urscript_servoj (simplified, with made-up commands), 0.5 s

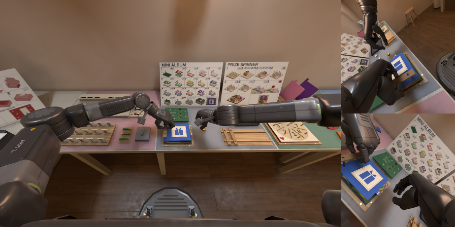R joints 103 49 -123 122 42 -51 80, 442 -160 103, 0 0 -100, 96 27 0, 10, tips 15 34 125, 24 59 125, 6 60 126, -10 40 66, -21 39 60. L joints 74 32 -89 89 102 -53 -43, 443 29 68, -5 -1 -100, 2 100 -1, 6, tips 17 -32 106, 18 -61 108, 6 -45 64, -10 -42 58, -22 -41 52. Torso joints 315. Base. Head 0 47. Camera 85 -1 604, 66 0 -75, 0 -100 0
right: servoj([1.7928, 0.8466, -2.1533, 2.1292, 0.7384, -0.8851, 1.3888])
right: rq_move(229)
right: set_thumb([0.015, 0.034, 0.125])
right: set_index([0.024, 0.059, 0.125])
right: set_middle([0.006, 0.060, 0.126])
right: set_ring([-0.010, 0.040, 0.066])
right: set_little([-0.021, 0.039, 0.060])
left: servoj([1.2983, 0.5573, -1.5562, 1.5569, 1.7888, -0.9221, -0.7470])
left: rq_move(239)
left: set_thumb([0.017, -0.032, 0.106])
left: set_index([0.018, -0.061, 0.108])
left: set_middle([0.006, -0.045, 0.064])
left: set_ring([-0.010, -0.042, 0.058])
left: set_little([-0.022, -0.041, 0.052])
set_torso([0.315])
set_base([0.000, 0.000, 0.0000])
set_head([0.0016, 0.8199])

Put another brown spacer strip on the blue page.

right: rq_move(227)
right: set_ring([-0.010, 0.040, 0.065])
left: servoj([1.2808, 0.5530, -1.5581, 1.5449, 1.7818, -0.9124, -0.7598])
left: rq_move(250)
left: set_thumb([0.017, -0.033, 0.105])
left: set_index([0.019, -0.056, 0.106])
left: set_little([-0.021, -0.041, 0.052])
